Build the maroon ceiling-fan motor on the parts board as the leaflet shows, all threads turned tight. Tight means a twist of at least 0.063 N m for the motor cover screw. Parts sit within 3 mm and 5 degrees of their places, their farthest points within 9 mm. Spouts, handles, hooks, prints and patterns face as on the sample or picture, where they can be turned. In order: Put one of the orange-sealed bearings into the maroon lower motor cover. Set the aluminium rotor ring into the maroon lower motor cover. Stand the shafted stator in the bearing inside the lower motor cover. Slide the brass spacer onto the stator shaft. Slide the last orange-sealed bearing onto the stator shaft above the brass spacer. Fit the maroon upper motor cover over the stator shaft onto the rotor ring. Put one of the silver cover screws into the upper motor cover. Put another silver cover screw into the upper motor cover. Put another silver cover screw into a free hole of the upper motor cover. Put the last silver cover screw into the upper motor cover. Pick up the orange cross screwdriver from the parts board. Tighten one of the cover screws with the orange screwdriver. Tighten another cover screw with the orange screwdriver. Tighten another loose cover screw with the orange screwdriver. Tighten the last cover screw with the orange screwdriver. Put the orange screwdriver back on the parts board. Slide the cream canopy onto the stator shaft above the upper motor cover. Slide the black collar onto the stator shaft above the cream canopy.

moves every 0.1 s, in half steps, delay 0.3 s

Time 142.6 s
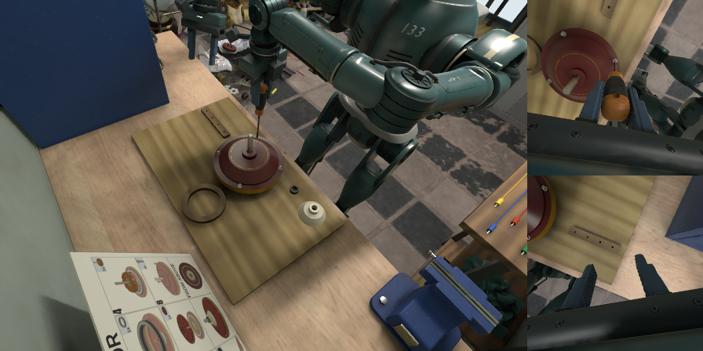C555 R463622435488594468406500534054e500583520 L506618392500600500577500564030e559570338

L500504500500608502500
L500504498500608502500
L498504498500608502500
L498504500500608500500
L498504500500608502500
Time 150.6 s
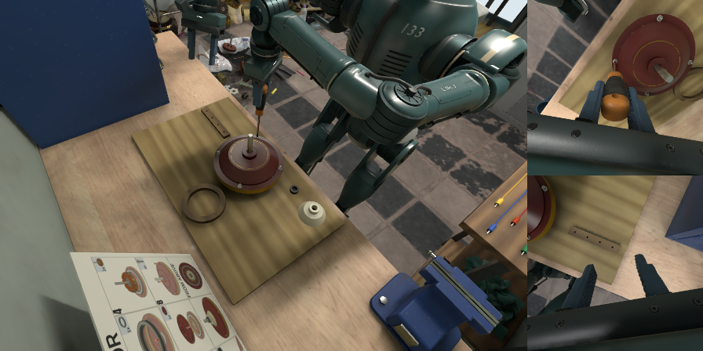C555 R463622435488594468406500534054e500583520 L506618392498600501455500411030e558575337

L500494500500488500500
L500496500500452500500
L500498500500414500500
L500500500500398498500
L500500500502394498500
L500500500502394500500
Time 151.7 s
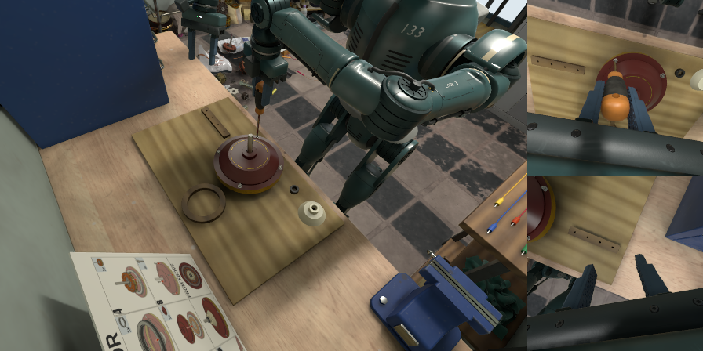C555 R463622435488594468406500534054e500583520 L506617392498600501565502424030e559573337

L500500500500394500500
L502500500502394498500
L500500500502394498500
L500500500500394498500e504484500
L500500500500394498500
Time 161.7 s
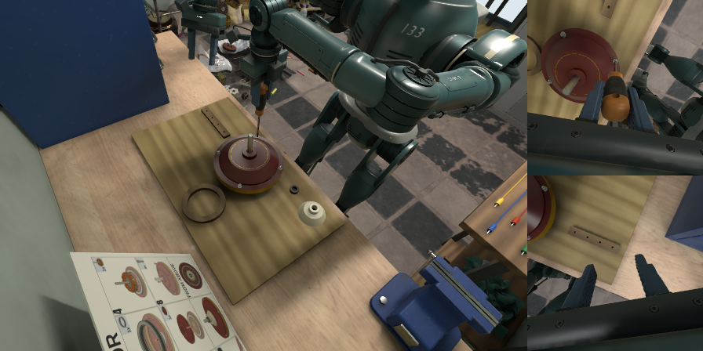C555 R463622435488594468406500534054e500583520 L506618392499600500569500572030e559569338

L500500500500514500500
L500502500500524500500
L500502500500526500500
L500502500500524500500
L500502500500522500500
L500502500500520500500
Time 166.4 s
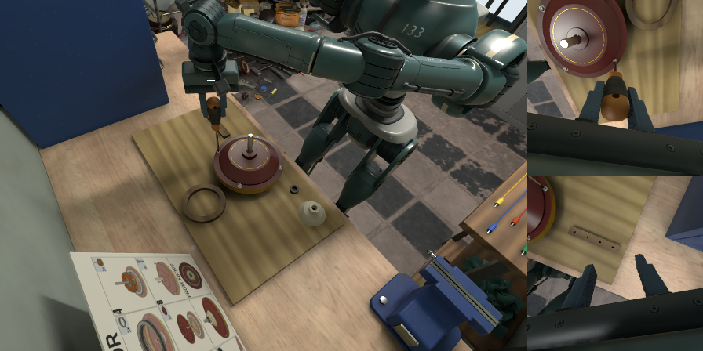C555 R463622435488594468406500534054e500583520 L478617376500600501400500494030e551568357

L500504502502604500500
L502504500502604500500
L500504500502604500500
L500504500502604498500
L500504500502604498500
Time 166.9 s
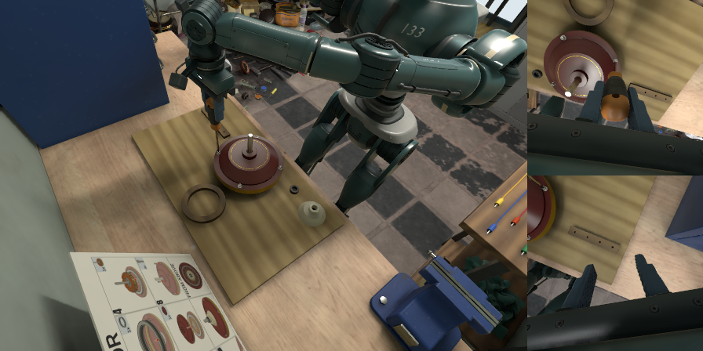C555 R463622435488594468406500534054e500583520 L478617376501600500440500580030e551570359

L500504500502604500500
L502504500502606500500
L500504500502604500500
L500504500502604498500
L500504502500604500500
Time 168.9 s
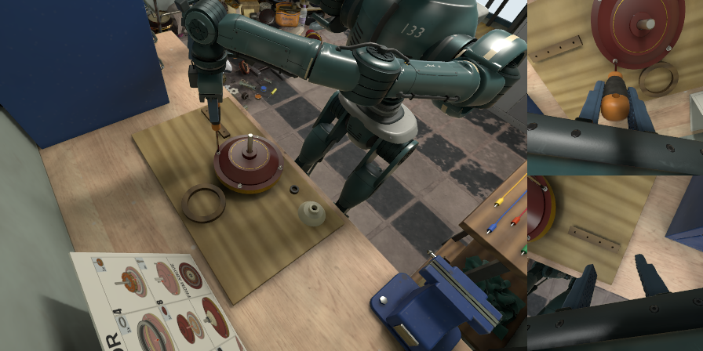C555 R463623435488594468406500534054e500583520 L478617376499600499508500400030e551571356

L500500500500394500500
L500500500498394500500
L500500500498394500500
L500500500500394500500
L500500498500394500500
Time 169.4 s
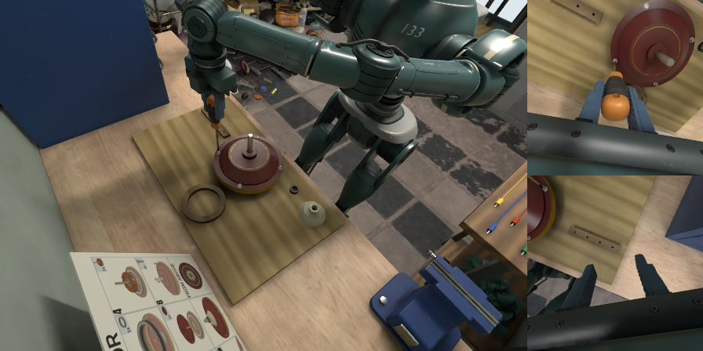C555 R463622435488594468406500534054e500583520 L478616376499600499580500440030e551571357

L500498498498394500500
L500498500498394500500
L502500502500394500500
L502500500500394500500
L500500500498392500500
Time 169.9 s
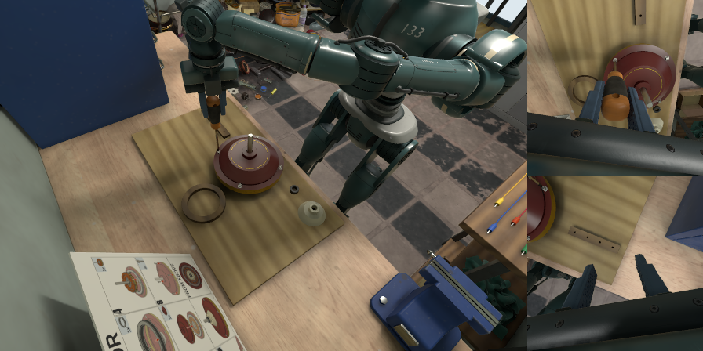C555 R463622435488594468406500534054e500583520 L478616376501600499593500537030e551570359

L500500500498392500500
L500500502498394500500
L500500500500394500500
L500500500500394500500
L500500500498394500500
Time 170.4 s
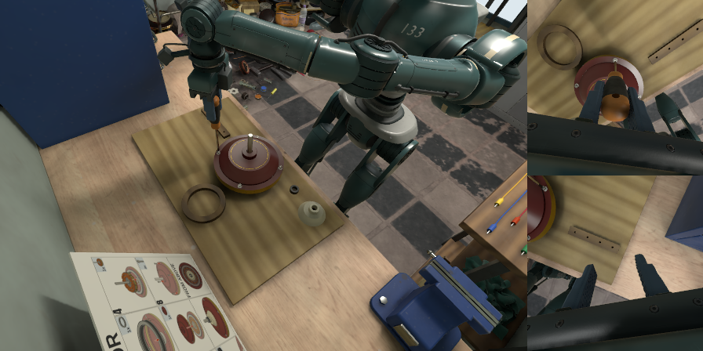C555 R463622435488594468406500534054e500583520 L478616376501600500517500599030e550570359

L500500502498394500500
L500500502500394500500
L500498498500394500500
L500498498500394500500e500488496
L500500500498392500500
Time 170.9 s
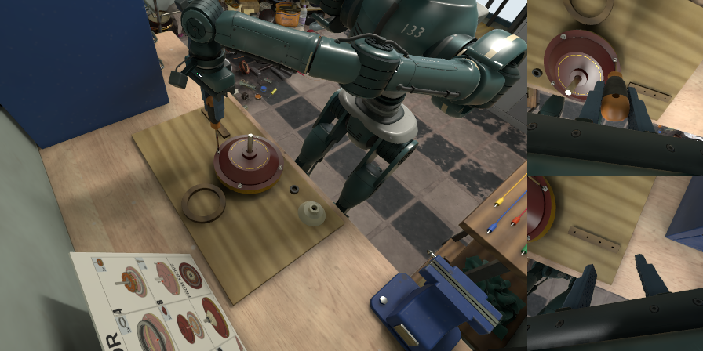C555 R463622435488594468406500534054e500583520 L478616376501600501425500567030e551570359

L500500500498400500500
L500500500500440500500
L500500500502480500500
hold
hold
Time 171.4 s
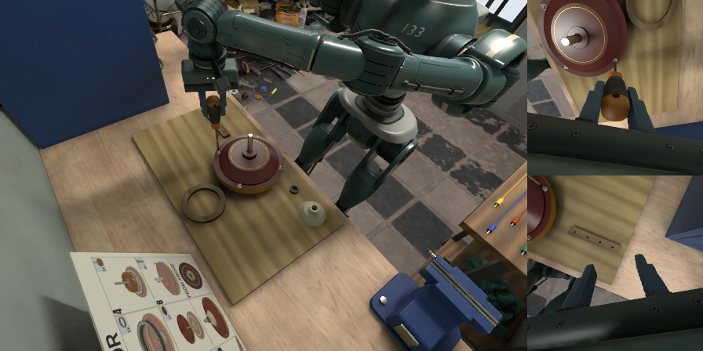C555 R463622435488594468406500534054e500583520 L478616376499600501403500478030e551568358

L500504500
L500508500500506500500
L502506498500544500500
L500504500500586500500
L500502500500604500500
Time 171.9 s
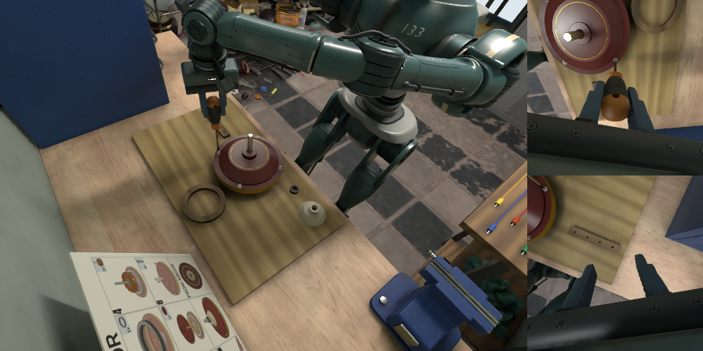C555 R463622435488594468406500534054e500583520 L478617376499600502403500475030e551568357

L500502502502608500500
L500502500502608498500
L500502500502608498500
L502502500502606500500
L502502500502606500500
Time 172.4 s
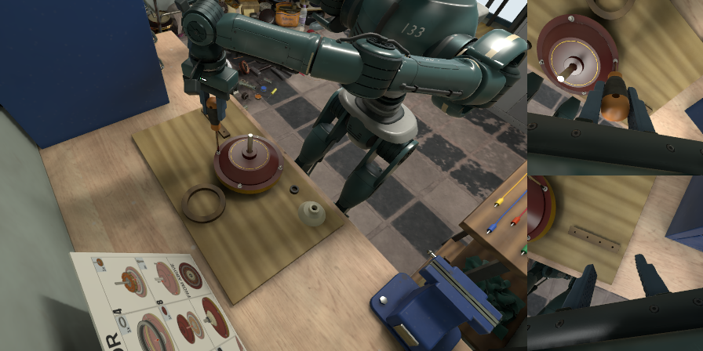C555 R463622435488594468406500534054e500583520 L478617376501600501417500556030e551569358

L502502500502608500500
L500502500500608498500
L500502500500606498500
L502502500502606500500
L502502498502608500500
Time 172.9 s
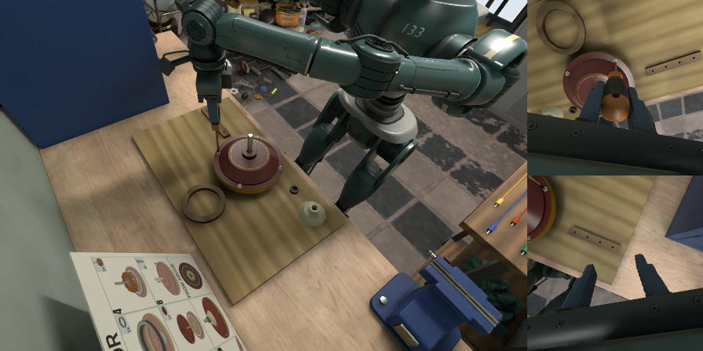C555 R463622435488594468406500534054e500583520 L478617376501600500505500600030e551570358

L500502498500608498500
L500502500500606498500
L500502500500606500500
L500502498502606500500
L500502498502606498500
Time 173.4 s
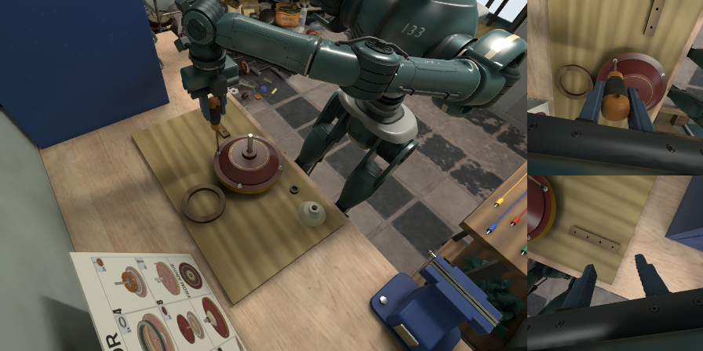C555 R463622435488594468406500534054e500583520 L478617376501600499588500547030e551570358

L500502500500608500500
L500502500500608500500
L498502500500606500500
L498502500500606500500
L500502500500608500500
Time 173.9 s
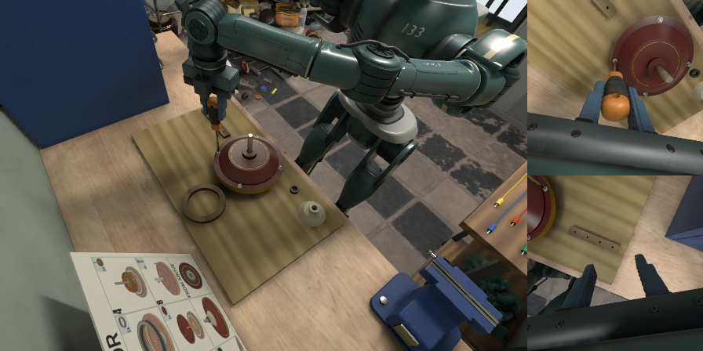C555 R463622435488594468406500534054e500583520 L478617376499600499586500449030e551571357

L500500500502598500500
L498496500502556500500
L498490500500506500500
L500490500500454500500
L500496500500412500500
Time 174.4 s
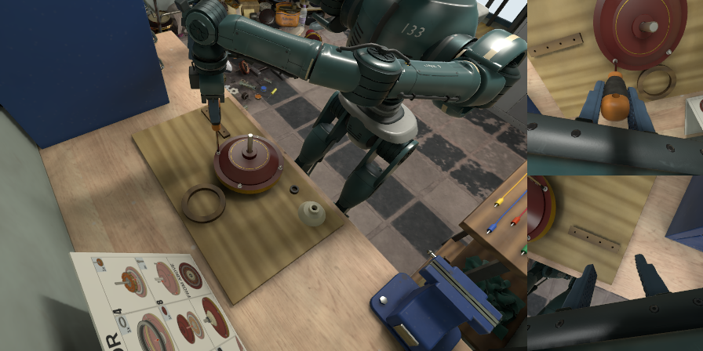C555 R463622435488594468406500534054e500583520 L478617376498600500509500400030e551571356

L500500498498396500500
L500500500498394500500
L500498500500394500500
L500498500500394500500
L500500500498394500500
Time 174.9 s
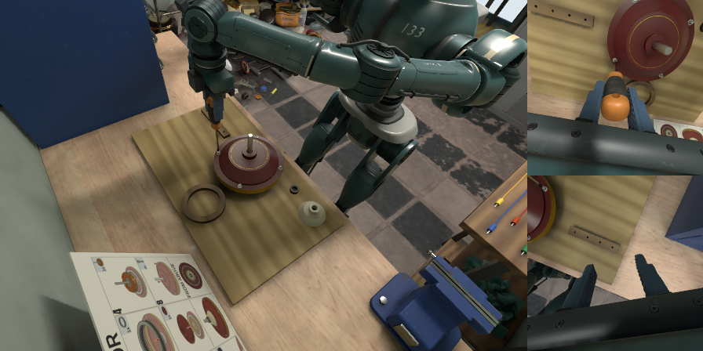C555 R463622435488594468406500534054e500583520 L478616376499600499567500425030e551571357

L500500500498394500500
L500500500500394500500
L502500500500394500500
L502500500498394500500
L500500500498394500500
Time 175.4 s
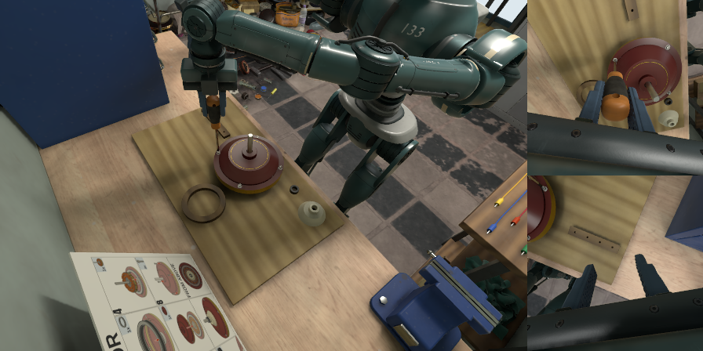C555 R463622435488594468406500534054e500583520 L478616376500600498598500517030e551570358

L500500500500394500500
L500500500500394500500
L500498500498394500500
L500498502498394500500
L500500502498392500500
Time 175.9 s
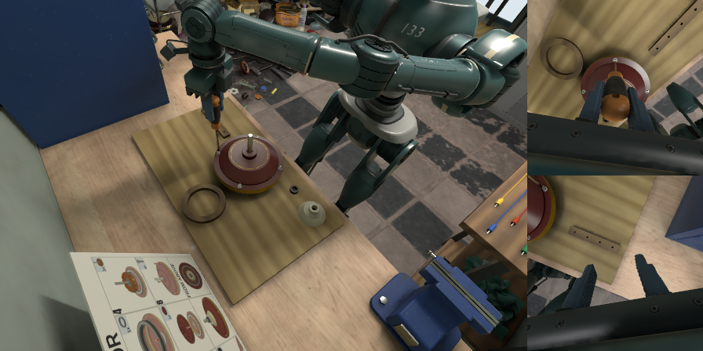C555 R463622435488594468406500534054e500583520 L478616376501600500537500593030e551570359

L500500500500392500500
L500500500500394500500
L500500500498394500500
L500500500498394500500
L500500500500394500500
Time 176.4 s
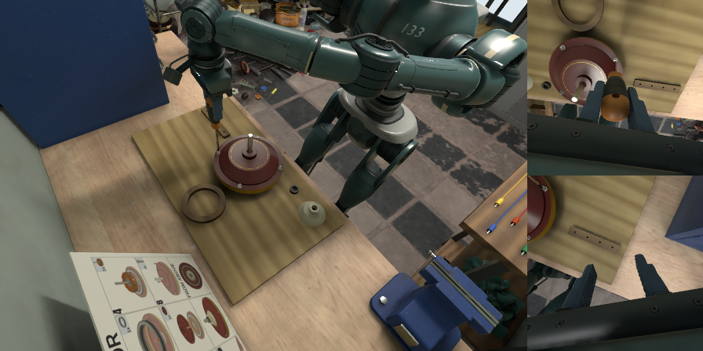C555 R463622435488594468406500534054e500583520 L478616376501600501440500580030e551570359

L500498500500394500500
L500498500500400500500
L500500500500438500500
hold
hold
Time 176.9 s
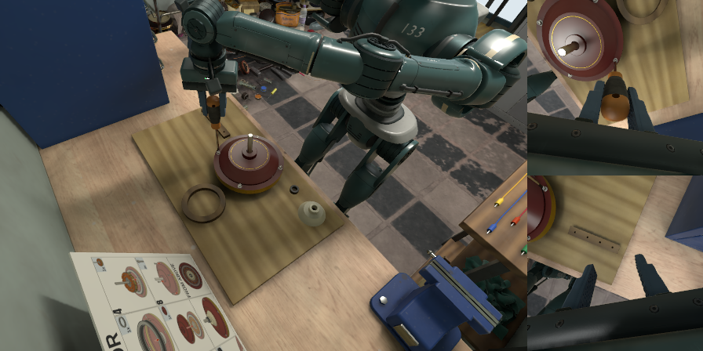C555 R463622435488594468406500534054e500583520 L478616376500600502400500492030e551569358

L500500500500500500500
hold
Le500492504
L500506500
L500510500500506500500
L500508500500544500500
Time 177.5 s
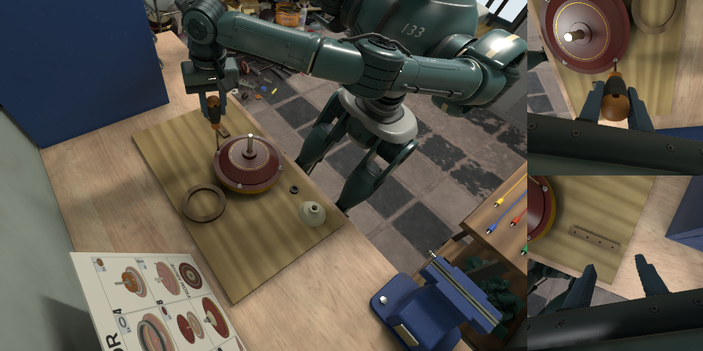C555 R463623435488594468406500534054e500583520 L478616376500600502404500474030e551569357

L500502500500586500500
L500502500500604500500
L500502500502606500500
L500502500502608500500
L500502500500608500500
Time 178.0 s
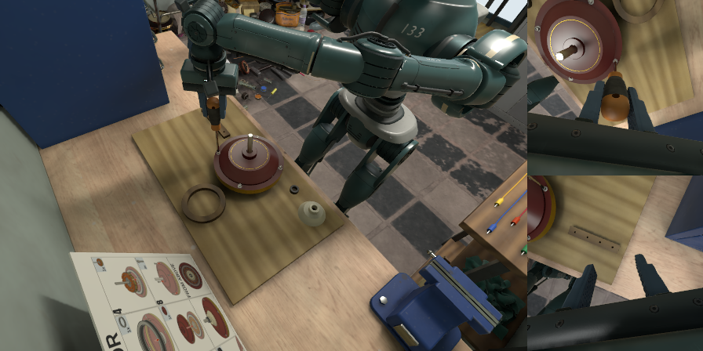C555 R463622435488594468406500535054e500583520 L478617376500600501401500517030e551569358

L500502500500608500500
L500502500502608498500
L500502498502606498500
L502502500500606500500
L502502500500608500500
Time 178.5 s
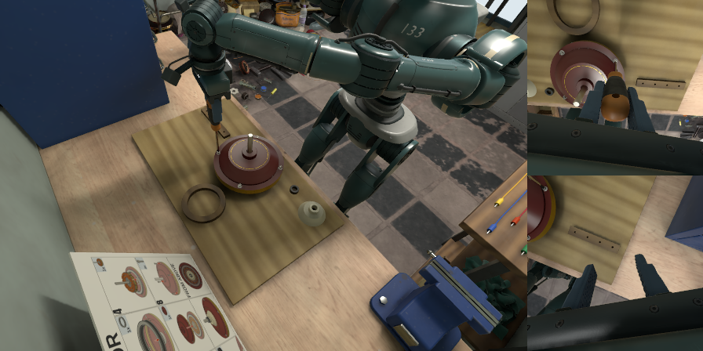C555 R463622435488594468406500534054e500584520 L478617376501600500464500593030e551570359

L500502498502608500500
L500502498502606498500
L500502500500606500500
L500502500500608500500
L500502498500608500500
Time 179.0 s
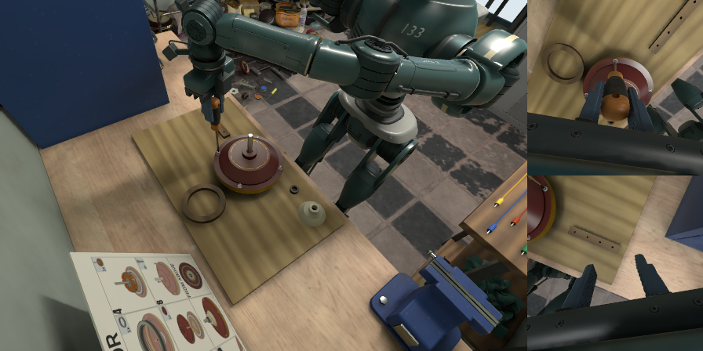C555 R463622435488594468406500534054e500584520 L478617376501600499562500579030e551570359

L500502498500606500500
L500502498500606500500
L498502500500608500500
L498502500500608500500
L498502500500606500500
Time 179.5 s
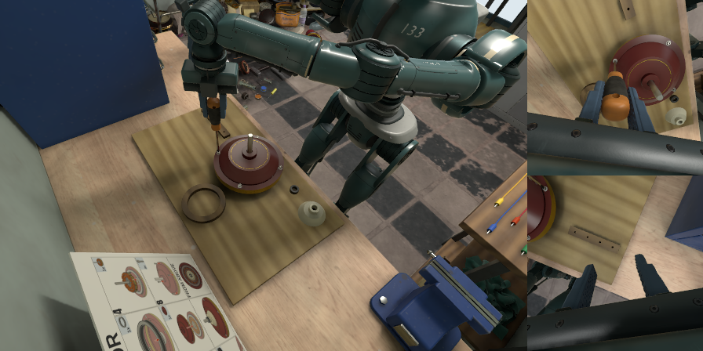C555 R463622435488594468406500534054e500584520 L478617376499600499599500488030e551571357

L500502500500608500500
L500502500500608500500
L500500500500598500500
L498496500500556500500
L498490498500506500500
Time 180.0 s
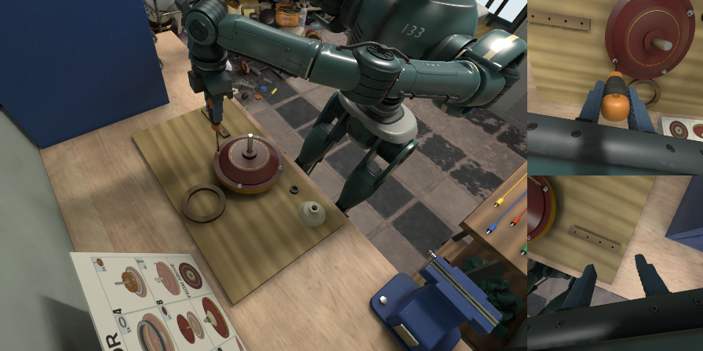C555 R463622435488594468406500534054e500584520 L478617376499600499541500409030e551571356

L500490500500452500500
L500496500500412500500
L500500500498396500500
L500500500498394500500
L500498500500394500500
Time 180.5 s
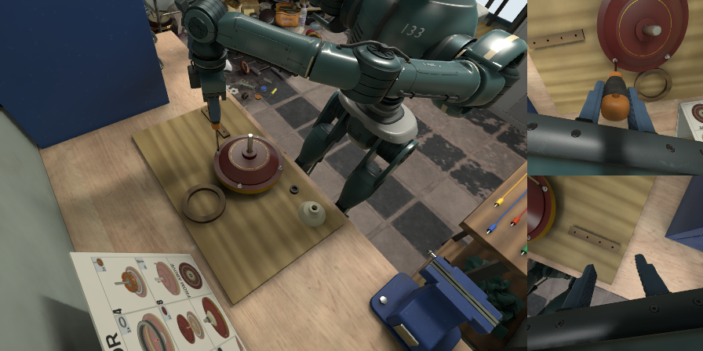C555 R463622435488594468406500534054e500584520 L478616376499600500532500405030e551571357

L500498500500396502500
L500500500498394500500
L500500500500394500500
L500500500500394500500
L502500498498394500500
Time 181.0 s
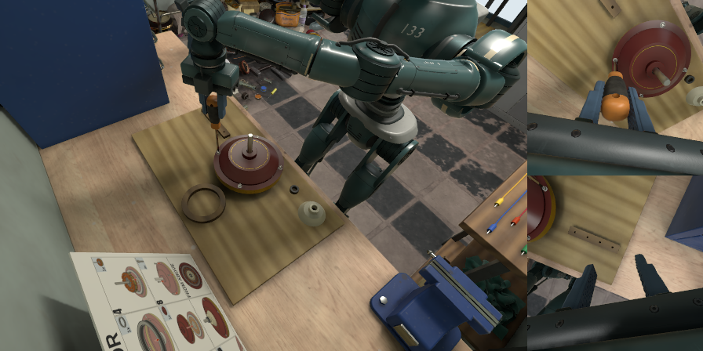C555 R463622435488594468406500534054e500584520 L478616376500600498597500477030e551570358

L502500500498394500500
L500500502500394500500
L500500500500394500500
L500500500498394500500
L500498500498392500500
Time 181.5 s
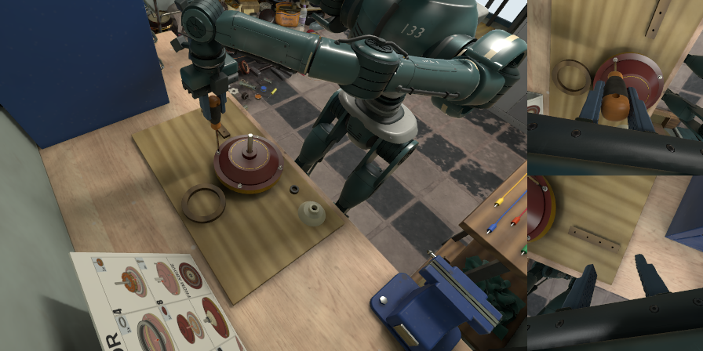C555 R463622435488594468406500534054e500584520 L478616376501600499571500571030e551570359

L500498502498392500500
L500500500500394500500
L500500500500394500500
L500500500498394500500
L500500502498394500500
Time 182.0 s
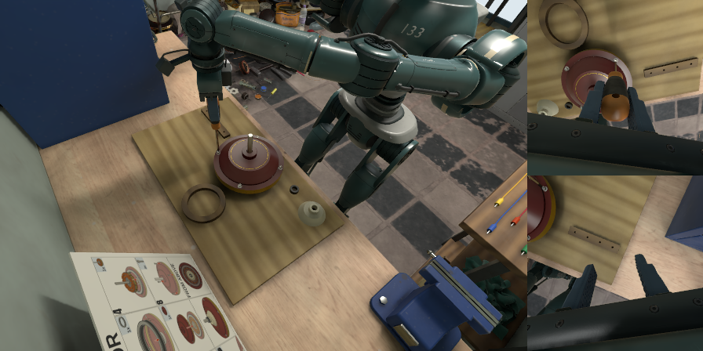C555 R463622435488594468406500534054e500584520 L478616376502600500476500597030e550570360

L500500500500394500500
L500500498500394500500
L500498500500394500500
L500498502498400500500
L500500500498438500500
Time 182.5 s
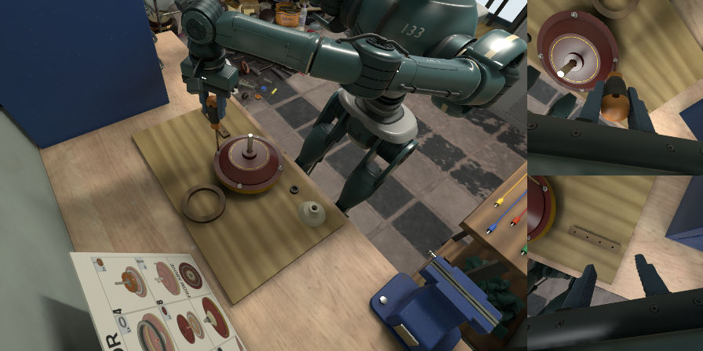C555 R463622435488594468406500534054e500584520 L478616376500600501405500531030e551569358

hold
hold
hold
L500506502
L500510502500506500500
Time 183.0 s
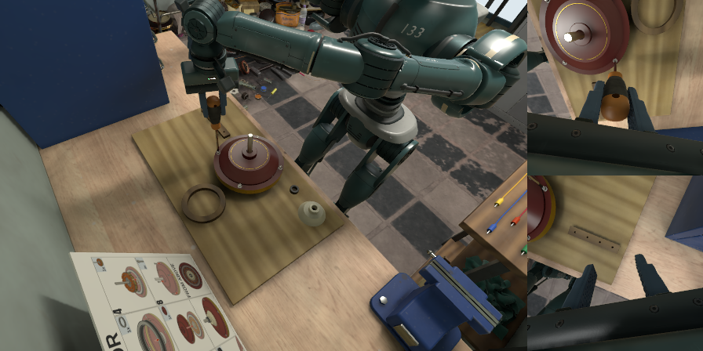C555 R463622435488594468406500534054e500584520 L478616376500600501403500474030e551569357

L500508500502544500500
L500502500502586500500
L500502502502604500500
L500502502502608500500
L500502502502608500500
L500502500502606500500
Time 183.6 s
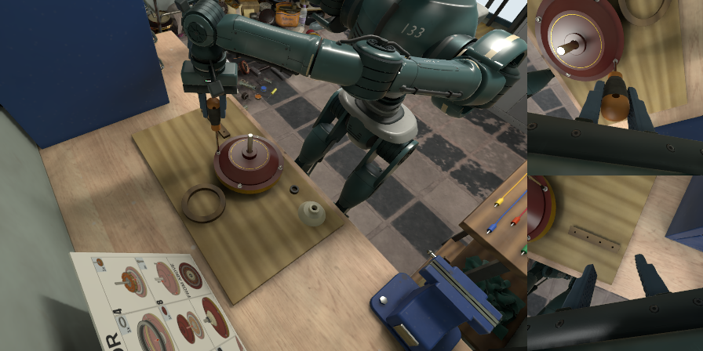C555 R463622435488594468406500534054e500584520 L478617376500600501400500507030e551570357

L500502500502608500500
L500502500502608500500
L500502500502606498500
L500502500502606498500
L502502500502608500500
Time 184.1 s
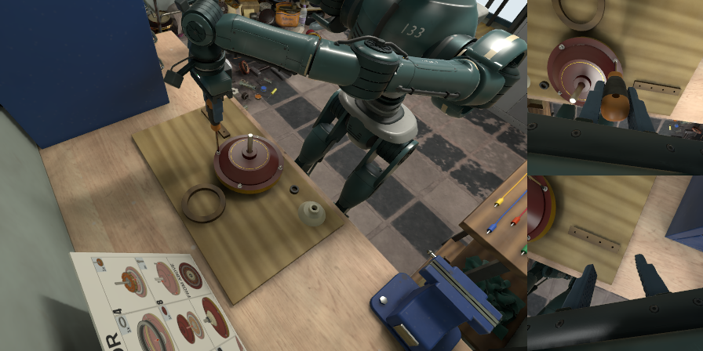C555 R463622435488594468406500534054e500584520 L478618376501600500455500589030e551571359

L502502500502608500500
L500502500502608500500
L500502500500608498500
L500502500500606498500
L500502500502606500500
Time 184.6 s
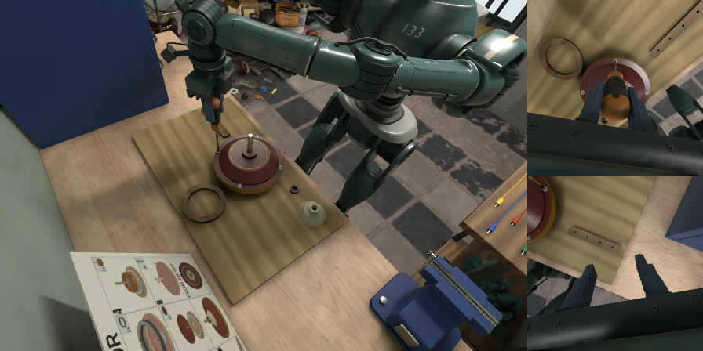C555 R463622435488594468406500534054e500584520 L478618376501600499553500585030e550571359

L500502498502608500500
L500502500502608500500
L498502500500606500500
L498502500500606500500
L498502500502608500500
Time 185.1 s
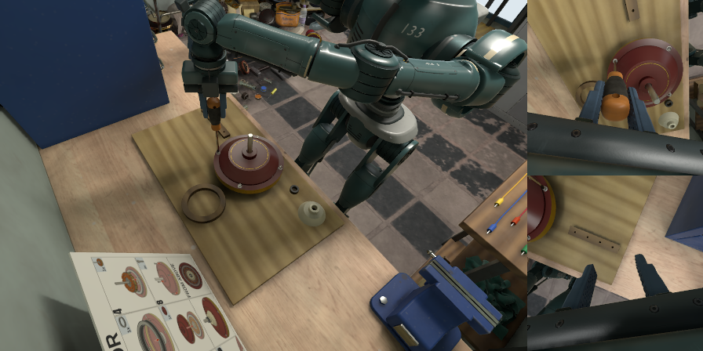C555 R463622435488594468406500534054e500584520 L478618376500600498600500498030e551571358

L500502500502608500500
L500502500500606500500
L500500502500598500500
L498496500500558500500
L498490500502506500500
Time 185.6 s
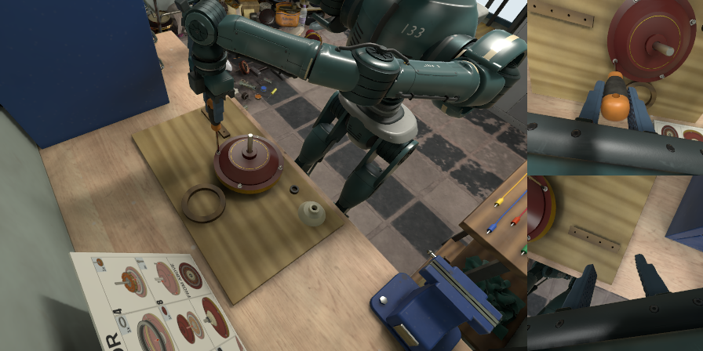C555 R463622435488594468406500534054e500584520 L478618376499600499550500413030e551572356

L500490500500452500500
L500496500498412500500
L500500500498398500500
L500500500500394500500
L500498500500394500500
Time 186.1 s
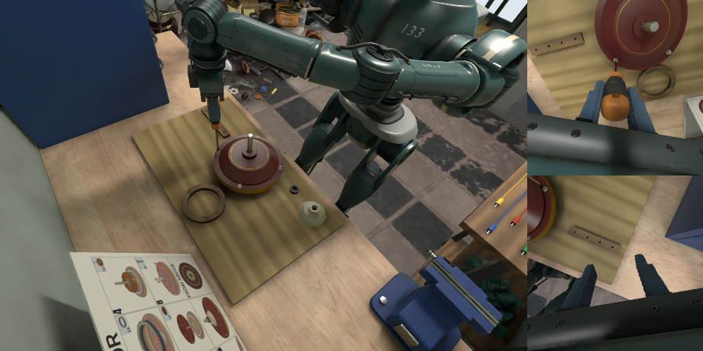C555 R463622435488594468406500534054e500584520 L478616376499600500523500403030e551571357

L500498498498394500500
L502500498498394500500
L502500500500394502500
L500500500500394502500
L500500500498394500500
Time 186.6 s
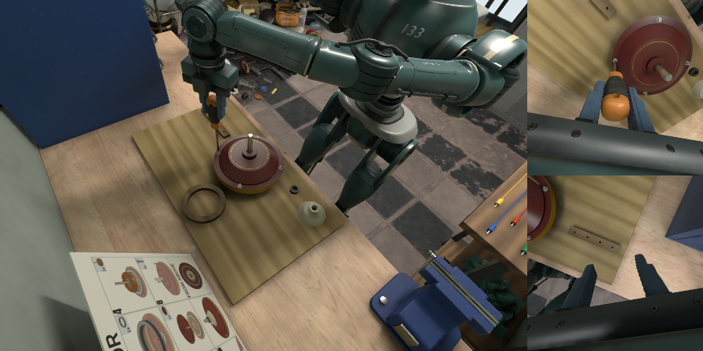C555 R463622435488594468406500534054e500584520 L478616376500600498594499467030e551571358

L500500500498394498500
L500498500500392500500
L500498500500392500500
L500500500498394500500
L500500502498394500500
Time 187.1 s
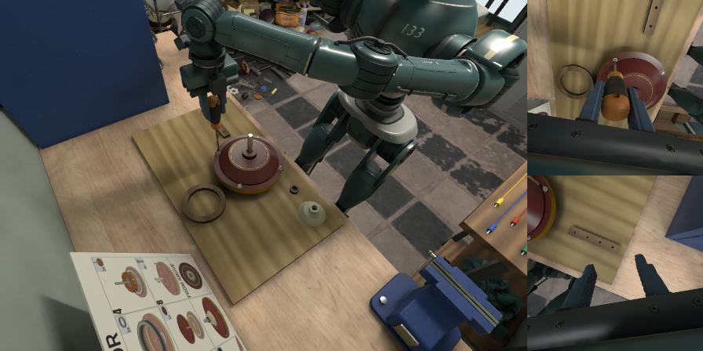C555 R463622435488594468406500534054e500584520 L478616376501600498578500563030e550571360

L500500502498394500500e504490498
L502500500500394500500
L500500500500394500500
L500500500498394500500
L500500500498394500500
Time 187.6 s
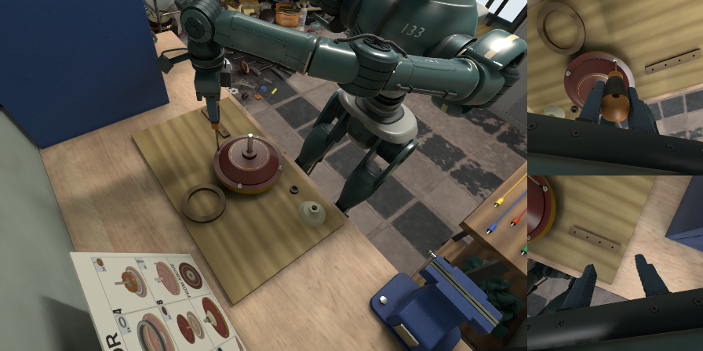C555 R463622435488594468406500535054e500583520 L478616376502600500486500599030e550570360

L500500500500394500500
L500498500500394500500
L500498500498394500500
L500500500498402500500
L500500500500438500500
